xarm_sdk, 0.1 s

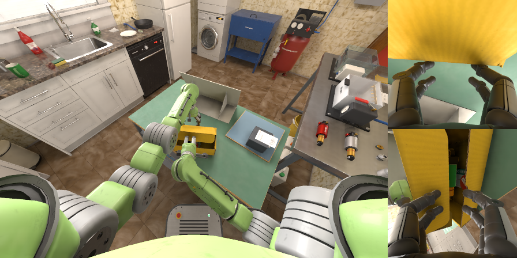R 448 18 928, 77 -6 -64, -64 5 -77, 41, tips 18 -29 147, 18 28 147, -18 28 147, -18 -27 147. L 636 22 880, 0 0 -100, 7 100 0, 70, tips 18 43 146, 18 -43 147, -18 -43 146, -18 43 146. Base. Head 0 54. Camera 106 0 1553, 58 0 -81, 0 -100 0
right.set_servo_cartesian([448.4, 17.9, 928.2, -129.8, 0.0, -94.4])
right.set_gripper_position(278)
right.move_thumb(18.4, -29.3, 147.1)
right.move_index(18.4, 27.9, 146.8)
right.move_middle(-18.4, 27.8, 146.8)
right.move_ring(-18.4, -27.3, 146.6)
left.set_servo_cartesian([635.6, 22.4, 880.2, 179.9, 0.2, 176.1])
left.set_gripper_position(470)
left.move_thumb(18.4, 43.1, 146.4)
left.move_index(18.4, -42.7, 146.6)
left.move_middle(-18.4, -43.1, 146.2)
left.move_ring(-18.4, 42.9, 146.4)
base.move(0.0, 0.0, 0.0)
head.move(0.1, 54.4)

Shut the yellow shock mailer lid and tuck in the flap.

right.set_servo_cartesian([449.4, 17.6, 926.4, -130.1, -0.1, -96.2])
right.set_gripper_position(297)
right.move_thumb(17.8, -31.0, 147.6)
right.move_index(18.4, 28.0, 147.0)
right.move_middle(-18.4, 28.1, 147.1)
right.move_ring(-18.4, -27.7, 146.6)
left.set_servo_cartesian([633.4, 14.5, 890.5, 179.9, 0.1, 174.3])
left.set_gripper_position(462)
left.move_thumb(19.7, 41.8, 146.2)
left.move_index(18.4, -42.8, 146.6)
left.move_middle(-18.4, -43.4, 146.2)
left.move_ring(-18.4, 43.2, 146.4)
base.move(0.1, 0.0, 0.0)
